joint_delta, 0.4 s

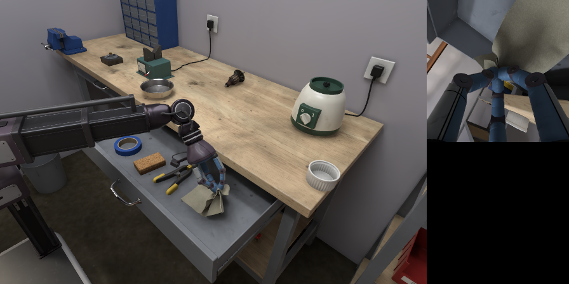R joints -65 124 124 -39 -76 -26, 500 615 137, 65 -4 -76, -7 99 -11, 0, tips 0 -6 147, 7 4 145, -9 5 147. Torso joints 551. Camera 863 206 727, -54 58 -61, 72 70 3

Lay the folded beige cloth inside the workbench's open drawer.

R584525525698471398529t500525483i474485479m532481473 T499
